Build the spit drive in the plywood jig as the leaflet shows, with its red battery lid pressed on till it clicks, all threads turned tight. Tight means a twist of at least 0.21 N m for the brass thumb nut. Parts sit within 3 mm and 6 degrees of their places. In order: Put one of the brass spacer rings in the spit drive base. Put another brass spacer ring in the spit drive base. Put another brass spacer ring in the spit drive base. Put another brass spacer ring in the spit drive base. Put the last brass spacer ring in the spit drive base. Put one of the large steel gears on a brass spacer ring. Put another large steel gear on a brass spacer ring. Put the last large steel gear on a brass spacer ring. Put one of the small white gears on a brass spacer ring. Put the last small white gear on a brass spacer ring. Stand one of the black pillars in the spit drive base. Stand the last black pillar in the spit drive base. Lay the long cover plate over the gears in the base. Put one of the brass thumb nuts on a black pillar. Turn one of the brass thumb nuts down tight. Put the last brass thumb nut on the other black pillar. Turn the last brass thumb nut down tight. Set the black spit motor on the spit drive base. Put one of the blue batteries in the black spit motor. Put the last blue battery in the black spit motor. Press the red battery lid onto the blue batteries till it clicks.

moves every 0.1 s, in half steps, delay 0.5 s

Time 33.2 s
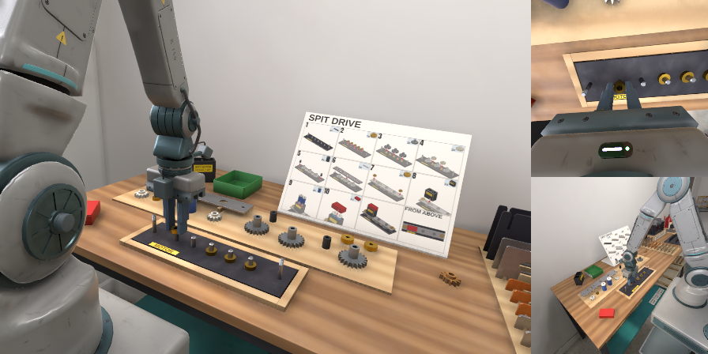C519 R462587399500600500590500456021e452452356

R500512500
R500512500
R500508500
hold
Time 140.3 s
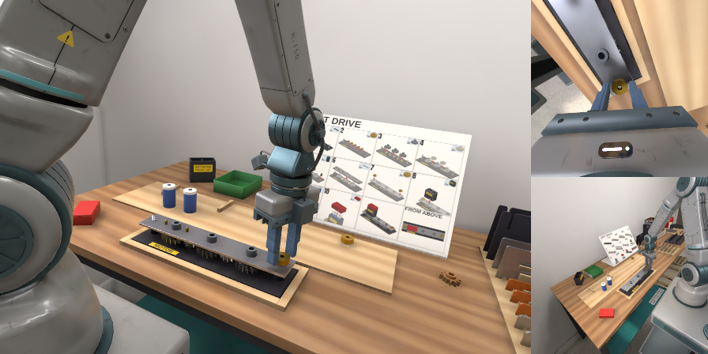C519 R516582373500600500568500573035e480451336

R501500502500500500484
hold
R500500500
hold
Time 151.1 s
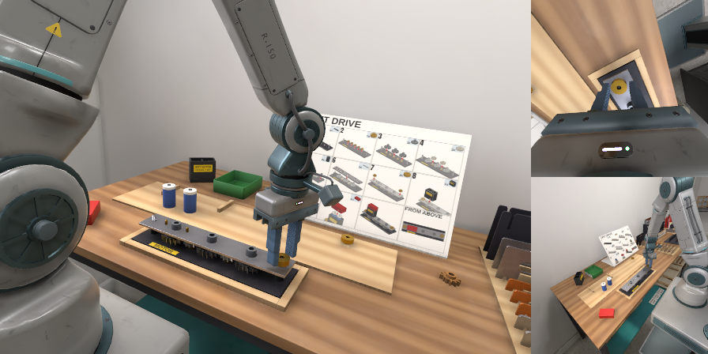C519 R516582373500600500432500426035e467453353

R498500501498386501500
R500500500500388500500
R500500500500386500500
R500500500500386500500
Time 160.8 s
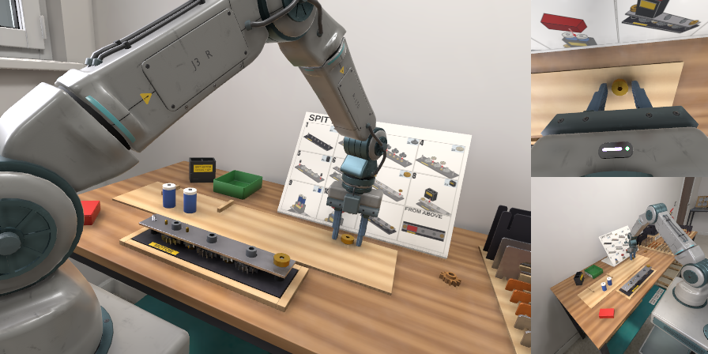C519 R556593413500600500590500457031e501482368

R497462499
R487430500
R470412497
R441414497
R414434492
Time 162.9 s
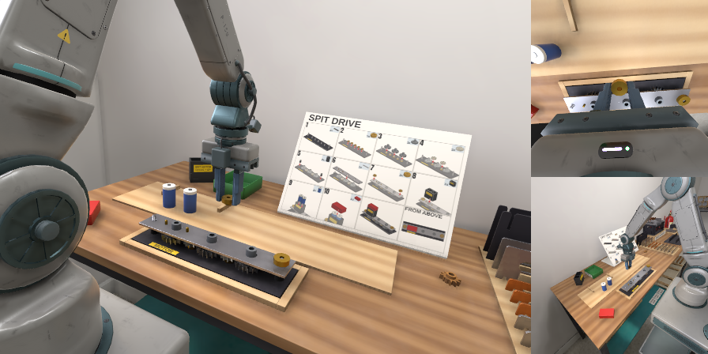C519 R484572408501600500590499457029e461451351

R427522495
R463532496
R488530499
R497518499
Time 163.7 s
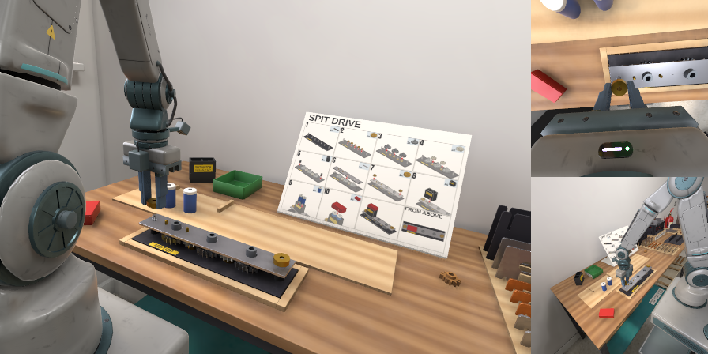C519 R448577405500600500590500457029e447449350

hold
hold
hold
R500502500
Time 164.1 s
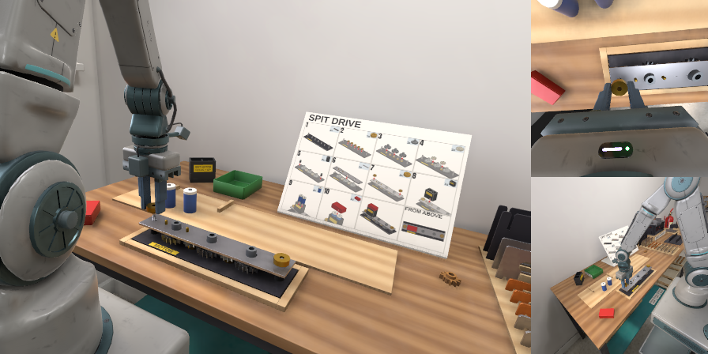C519 R448579405500600500590500457029e447450352

R502506499
R502510499
R500510500
R501508502
R501508502
R500510500
R499510498
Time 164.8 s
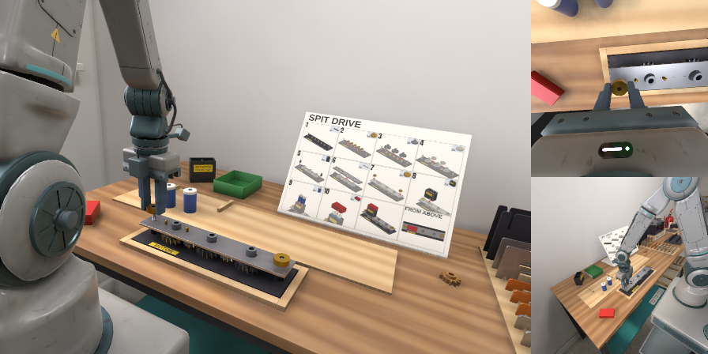C519 R448580405500600500590500457029e447450353

R500508500
hold
R500500500
hold
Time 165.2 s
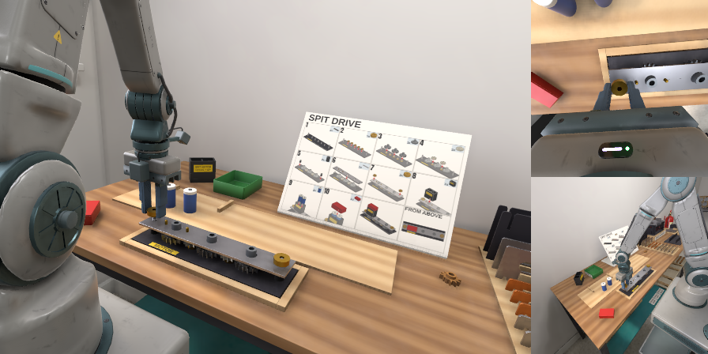C519 R448582406500600500590500457029e447451354

hold
hold
hold
hold
R502500499500542500500
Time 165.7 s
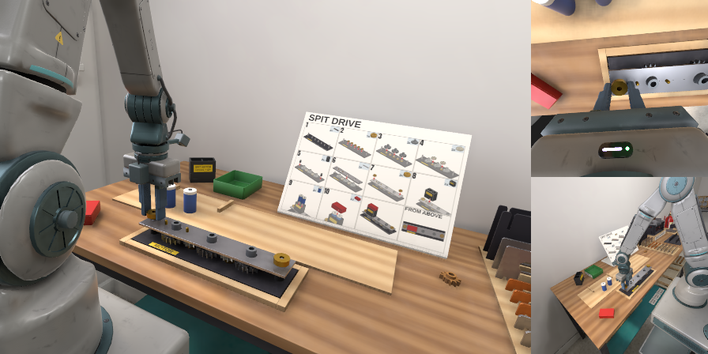C519 R448583406500600500590500457029e447451355

R502500499500586500500
R502500499500610500500
R502498499500612500500
R502498499500612500500
R502498499502612499500
R504498498502612499500
R504498498502612499500
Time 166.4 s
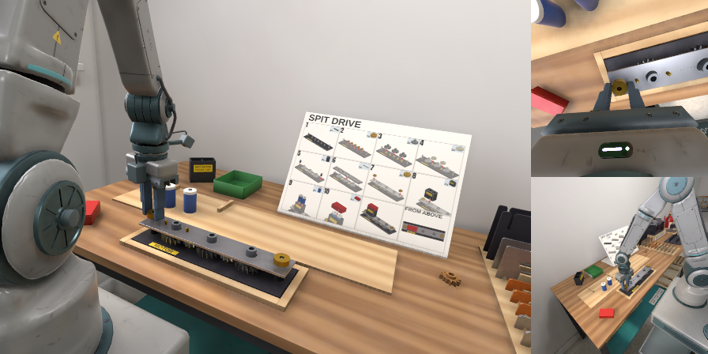C519 R448583406500600500576500435029e446451355

R503498496500612500500
R503498496500612500500
R503498496500612500500
R505498496500606500510
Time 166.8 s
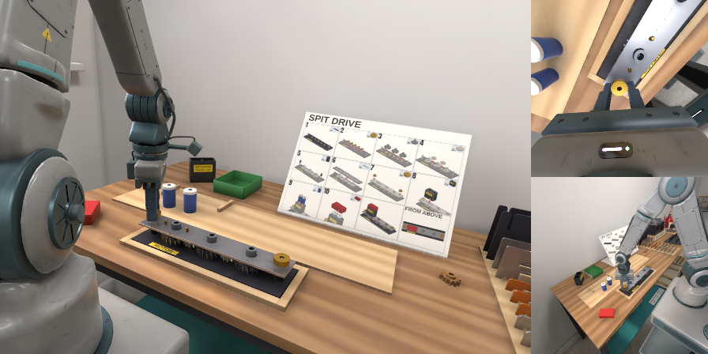C519 R447583406500600499519499402029e440452356

R505498496500570500506
R503498496500530500500
hold
R500502500499492498500
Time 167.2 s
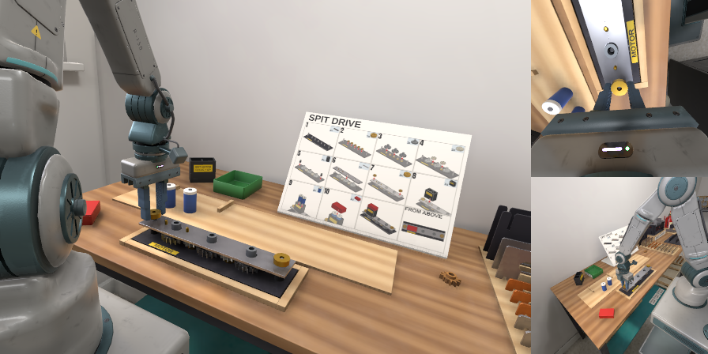C519 R447583406500600500438500422029e435452356

R500500500499456498500
R500500500500416500500
R500498500500392500500
R502498499500386500500
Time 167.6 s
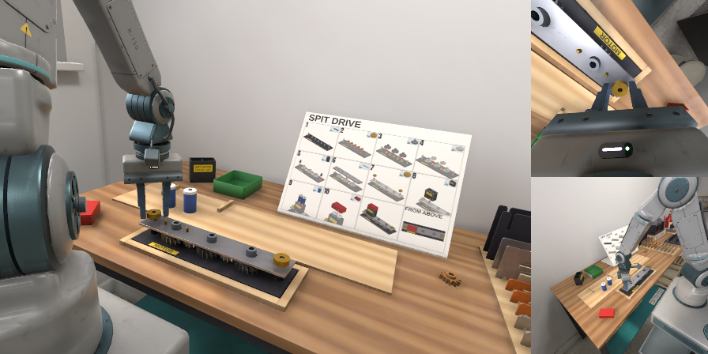C519 R448583406500600500408500462035e431453356

R500496500500386500500
R500498500498386501500
R500498500498386501500
R500498500500386500500
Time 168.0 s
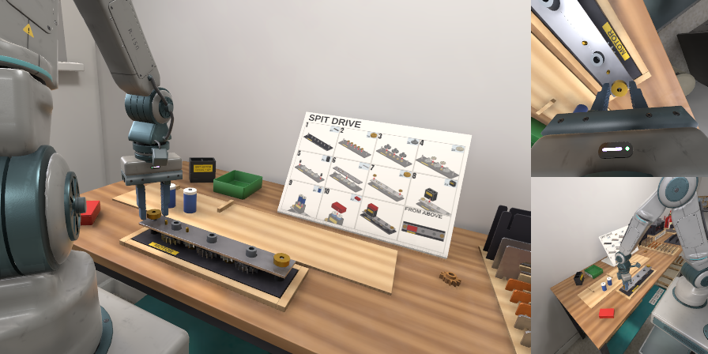C519 R448583406500600500422500438035e433453356

R500498500500388500500
R499500498500388500500
R500500500500386500500
R500500500500386500500
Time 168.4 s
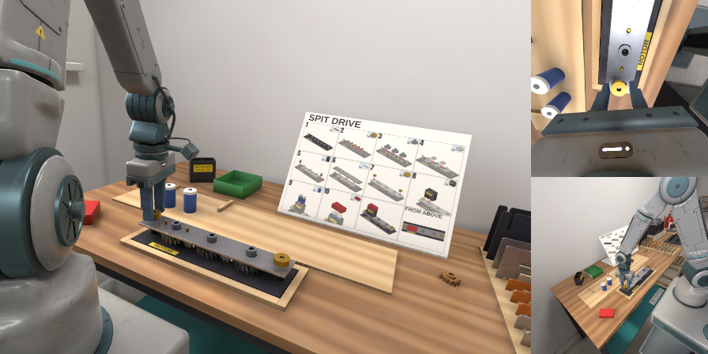C519 R448582406500600500479500402035e439452355

R500500500500386500500
R500500500497386499500
R500500500497386499500
R500500500500386500500
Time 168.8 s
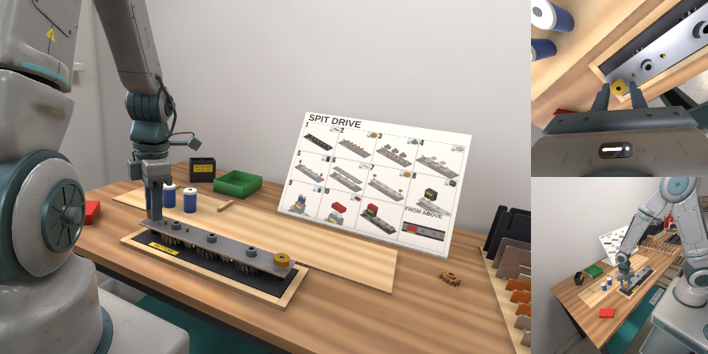C519 R448582406500600500562500422035e444451355

R500500500500388500500
R500500500500388500500
R500500500500386500500
R499500498500386500500
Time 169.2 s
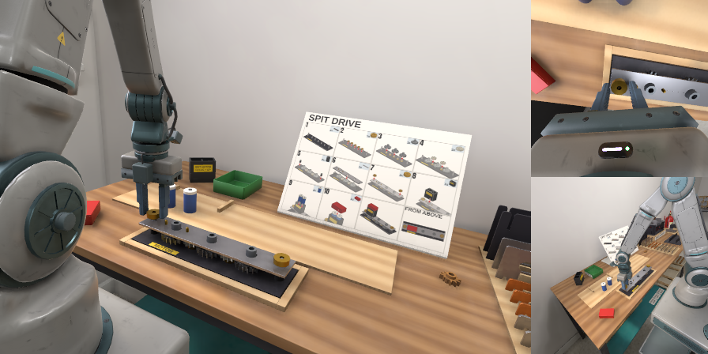C519 R448582406500600500599500489035e449451355

R499500498500386500500
R500500500500386500500
R500502500498386501500
R500500500500388500500
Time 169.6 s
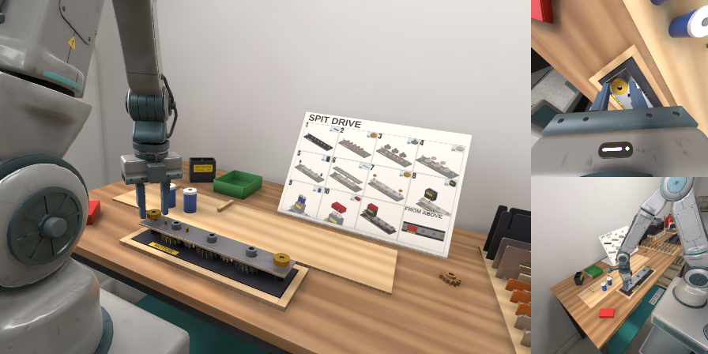C519 R448582406500600500578500562035e455452355

R500500500500388500500
R500500500500386500500
R500500500500386500500
R500500500500394500500
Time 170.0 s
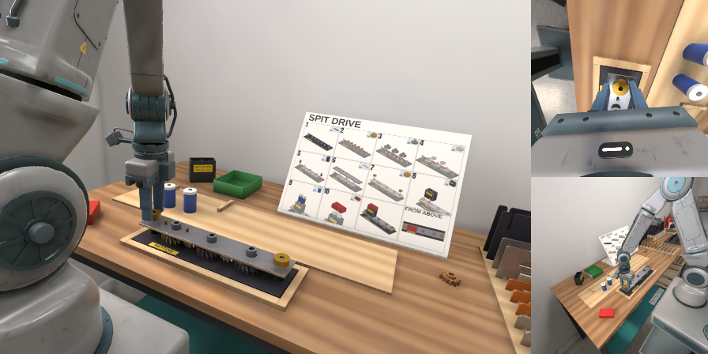C519 R448582406500600500511500599035e461452355

R500500500500430500500
hold
hold
R499500498500500500484
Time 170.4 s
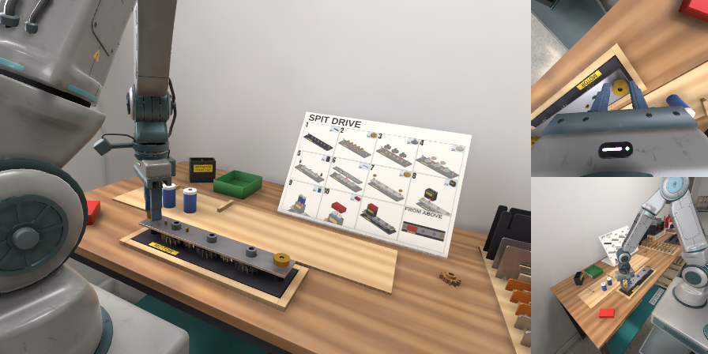C519 R448582406500600500438500578035e468454355

hold
R500500500
hold
hold
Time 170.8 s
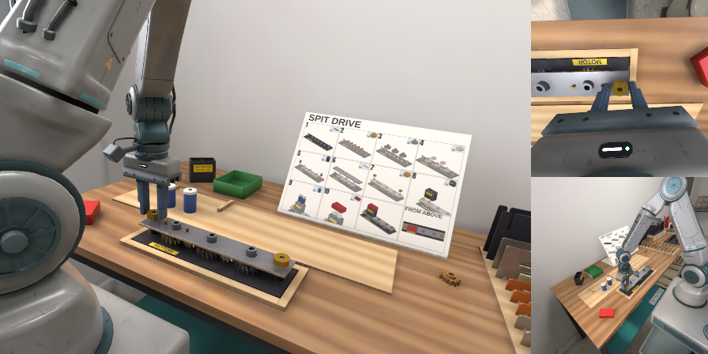C519 R448582406500600500407500538035e473456355

hold
hold
hold
R500500500500544500500
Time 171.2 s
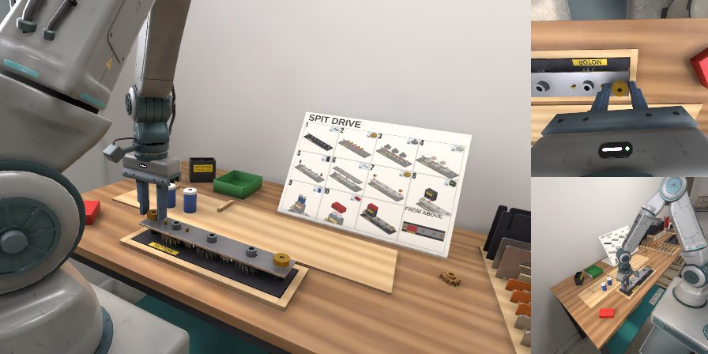C519 R448582406500600500407500538035e473456355

R500500500500588500500
R500500500500612500500
R502500499500614500500
R502498499500614500500
R502498499500614500500
R502498499500614500500
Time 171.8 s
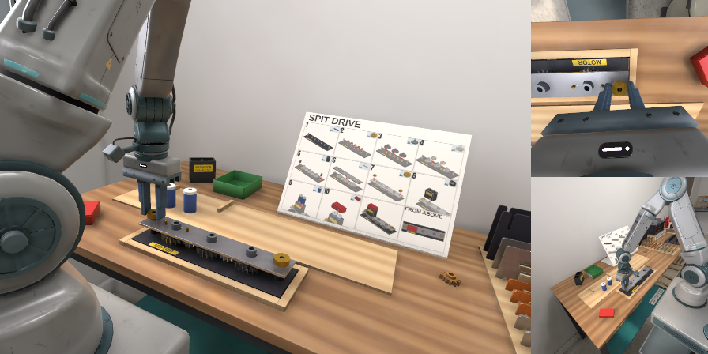C519 R448582406500600500411500546028e472455355

R503498496500614500500
R503498496500614500500
R503498496500614500500
R503498496499614498500
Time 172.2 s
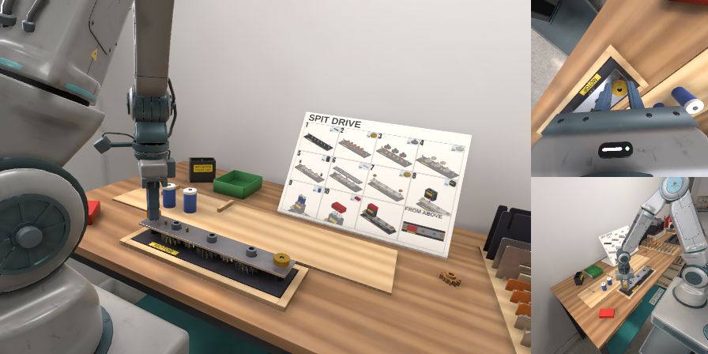C519 R448582406500600500469500595027e464453355

R502498495499614498500
R502498495500614500500
R502498495500614500500
R502498495500614500500
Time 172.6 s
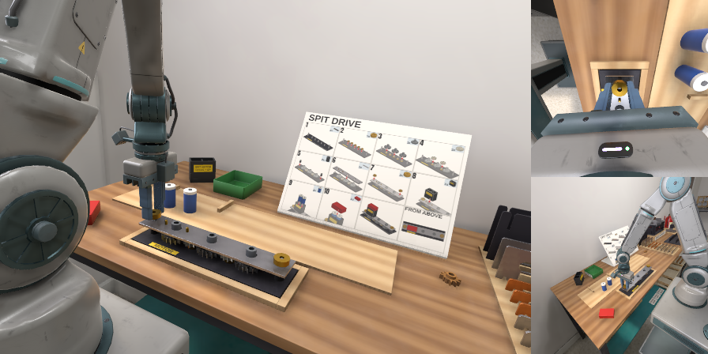C519 R448582406500600500545500589027e458452355

R502498495498614501500
R502498495498614501500
R499498494500614500500
R499498494500614500500
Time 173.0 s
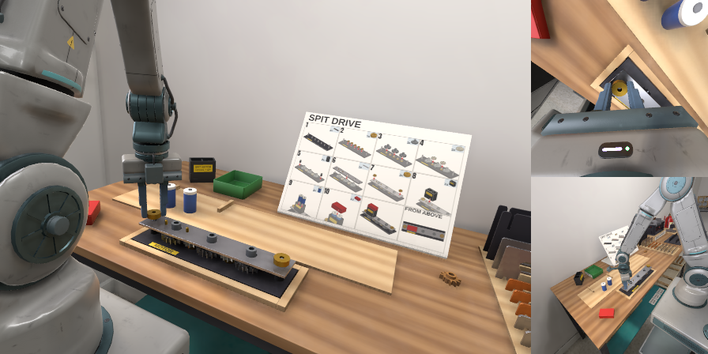C519 R448582406500600500595500531027e452451355

R499496494498612501500
R500496496499612503500
R498496496501614502500
R498496496500614500500
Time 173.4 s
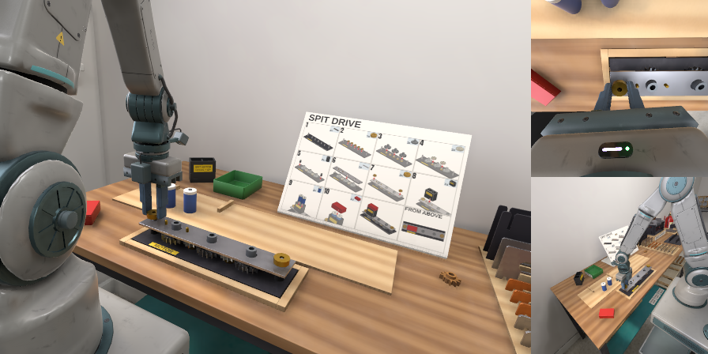C519 R448582406500600500589500454027e447451355

R498496496500614500500
R498496496500614500500
R499496498500614500500
R499496498500614500500
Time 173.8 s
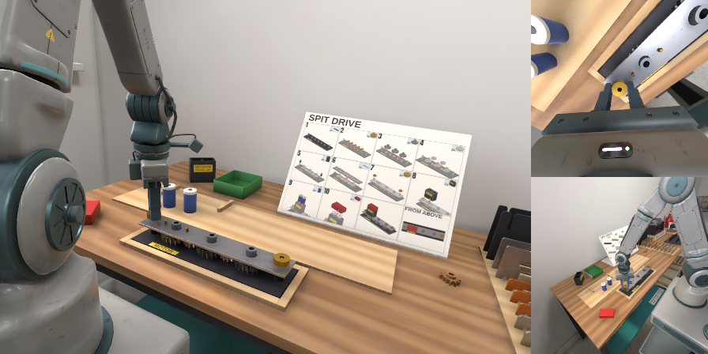C519 R448583406500600500531500405027e442451355

R499496498500606500510
R500496500502570499508
hold
R500500500500504500500
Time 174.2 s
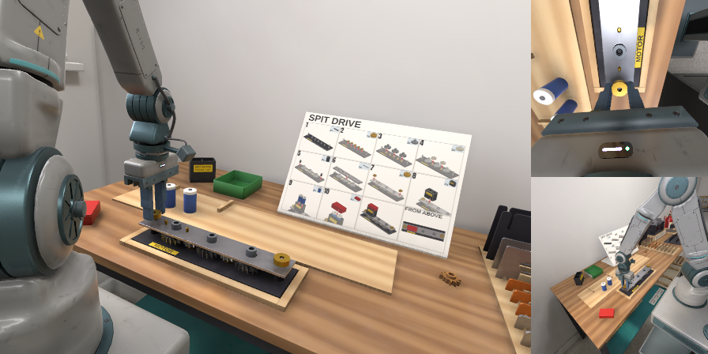C519 R448583406500600499455500411027e436452356

R502500499500492500500
R502500499500456500500
R499500498500416500500
R500500500498392501500
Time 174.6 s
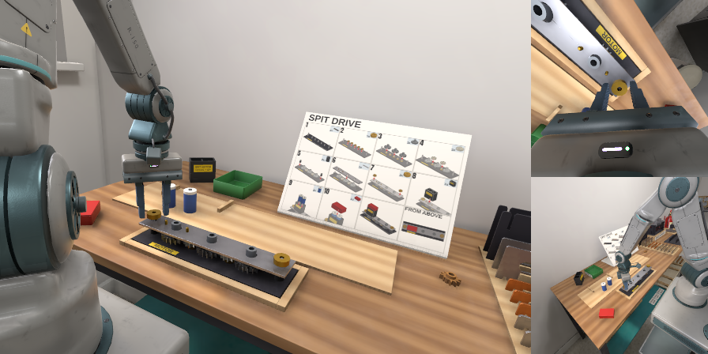C519 R448582406500600500409500459035e431453356

R500500500498386501500
R500500500500386500500
R500500500500386500500
R500500500500386500500
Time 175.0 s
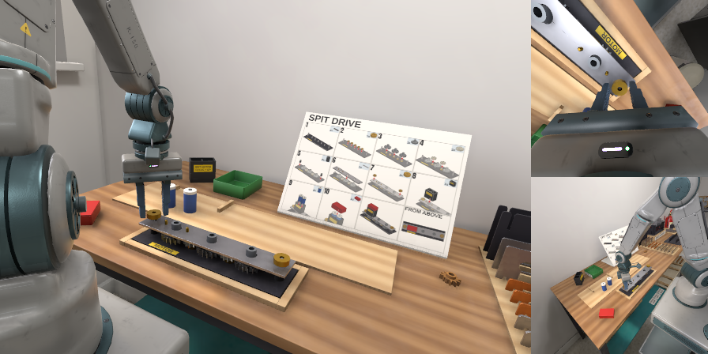C519 R448582406500600500412500452035e432452355

R500500500500386500500
R500500500500386500500
R500500500500388500500
R500500500498388501500
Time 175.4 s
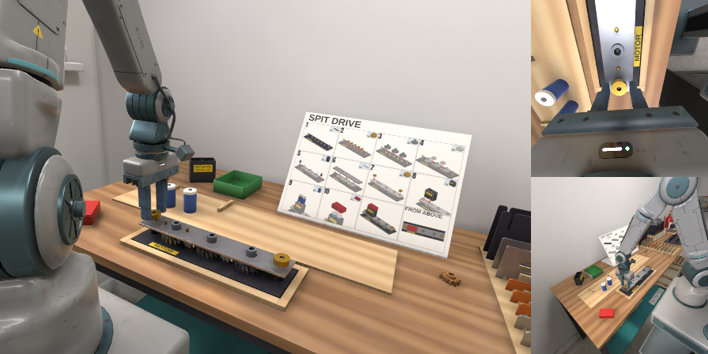C519 R448582406500600500470500405035e438452355

R500500500498386501500
R500500500500386500500
R500500500500386500500
R499500498499386498500
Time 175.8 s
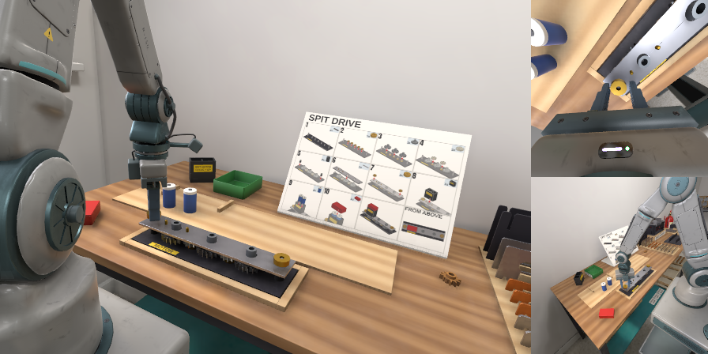C519 R448582405500600500546500411035e443451355

R500500500500386500500
R500500500500386500500
R500500500500388500500
R500500500500388500500
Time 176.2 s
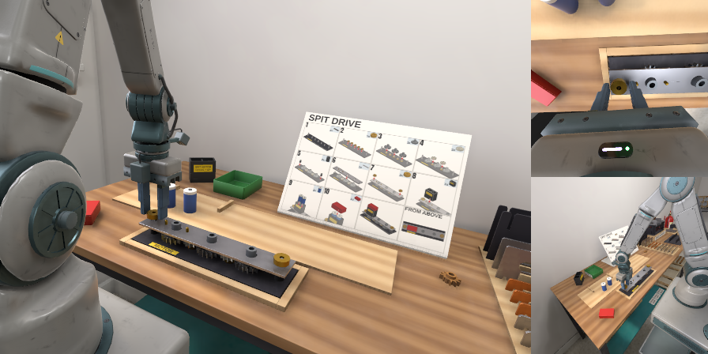C519 R448582406500600500595500470035e448451355

R499500498500386500500
R500500500500386500500
R500500500500386500500
R500500500500386500500
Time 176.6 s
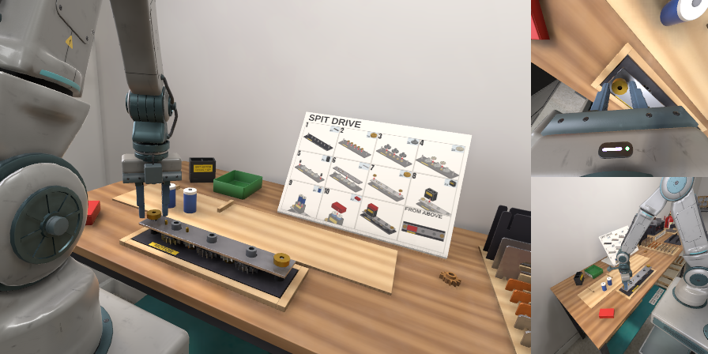C519 R448582406500600500589500546035e454451355

R500500500500386500500
R499500498500388500500
R500500500500388500500
R500500500500386500500
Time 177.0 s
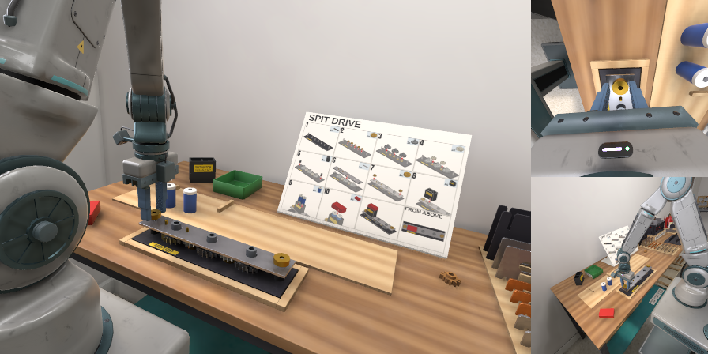C519 R448582405500600500530500595035e459452355

R500500500500392500500
R500500500500430500500
R500500500500472500500
hold
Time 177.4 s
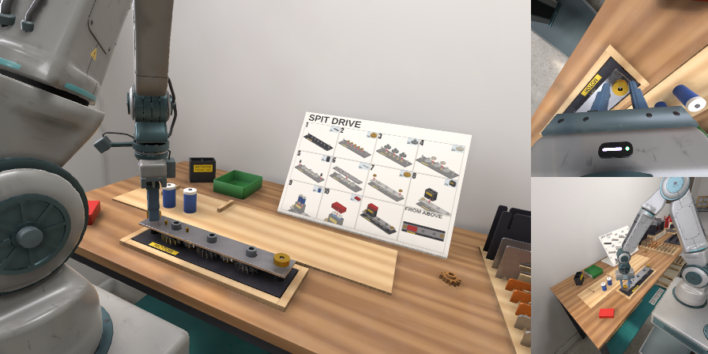C519 R448582406500600500454500589035e466454355

R500500500500500500484
hold
hold
hold
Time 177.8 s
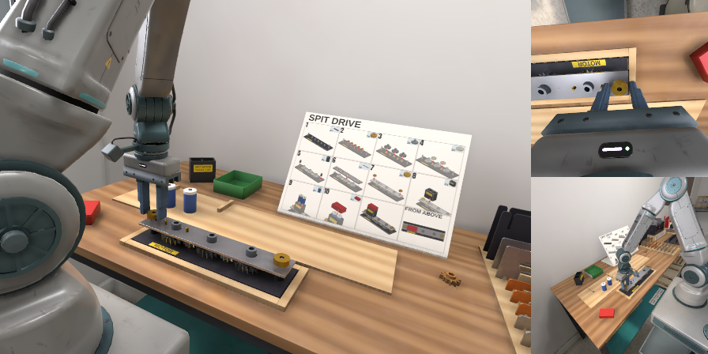C519 R448582406500600500408500540035e473456355

hold
hold
R500500500500544500500
R500500500500588500500
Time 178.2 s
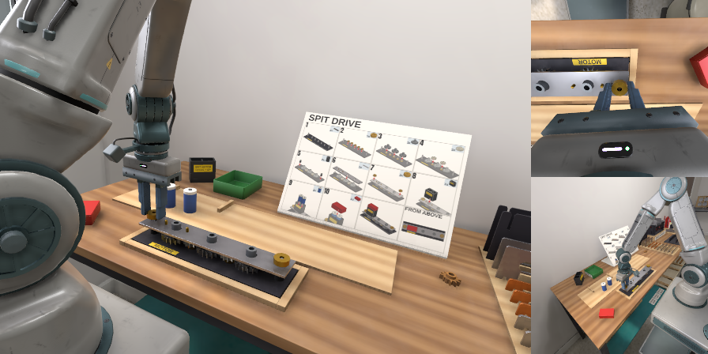C519 R448582406500600500407500538028e473456355

R500500500500614500500
R502500499500614500500
R502500499500614500500
R502500499500614500500
R502500499500614500500
R503498496500614500500
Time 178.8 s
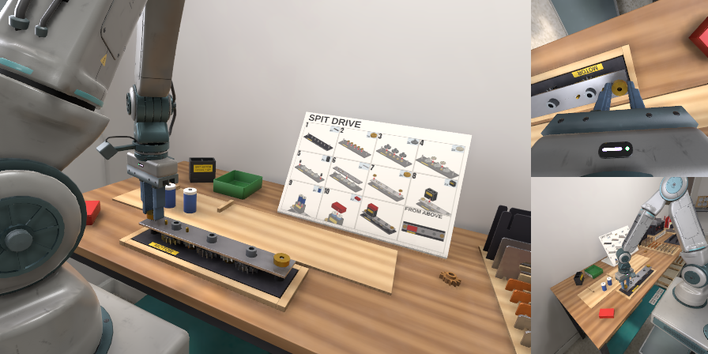C519 R448582406500600500428500569028e470455355

R503498496499614498500
R503498496499614498500
R503498496499614498500
R503498496500614500500
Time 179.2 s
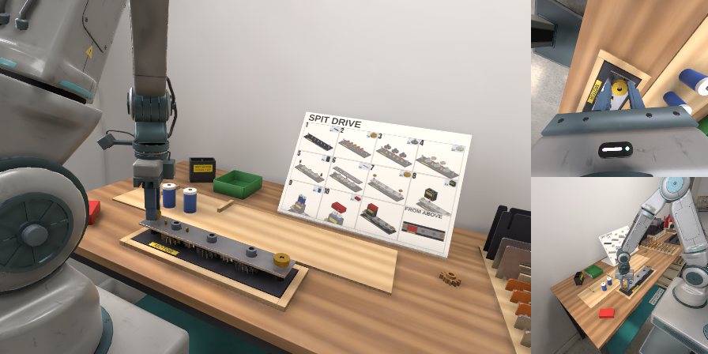C519 R448582406500600500498500600028e463453355

R502498495500612500500
R502498495500612500500
R502498495498614501500
R502498495498614501500
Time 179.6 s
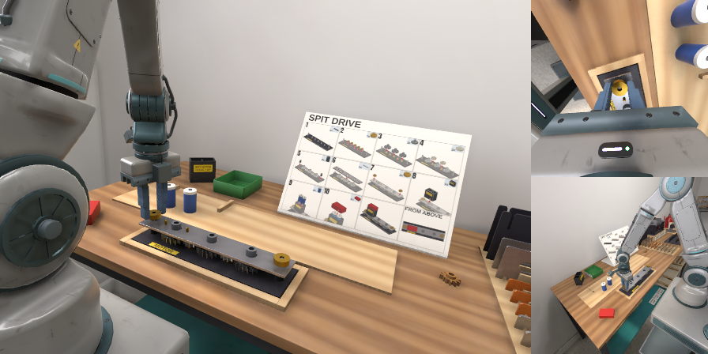C519 R448582406500600500569500572028e456452355

R500498496498614501500
R500498496498614501500
R500498496500614500500
R500498496500614500500
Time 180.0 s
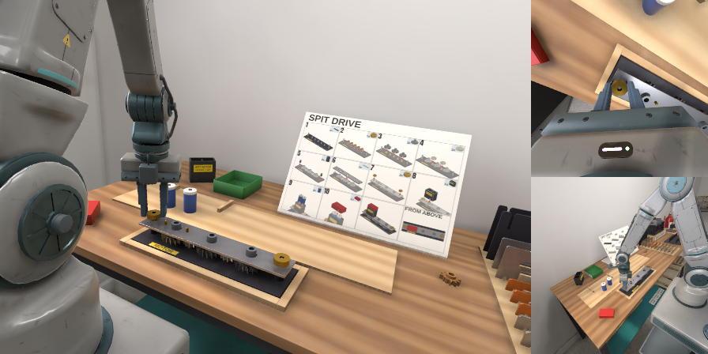C519 R448582406500600501600500502028e451451355

R500498496500614500500
R500498496498614501500
R500498496500614500500
R498498496500614500500
